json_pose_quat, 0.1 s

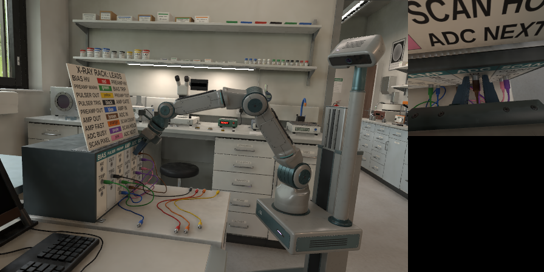R 732 -130 180, 54 -20 -82, -36 -93 -1, 23. Base. Camera 711 1080 439, -21 -97 -15, -98 21 6
{"arm": {"position": [0.732, -0.130, 0.180], "rotation": [0.050, 0.938, -0.174, 0.295], "gripper": 0.023}, "base": [0.000, 0.000, 0.000]}

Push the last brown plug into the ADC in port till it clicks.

{"arm": {"position": [0.731, -0.129, 0.181], "rotation": [0.052, 0.937, -0.174, 0.298]}}
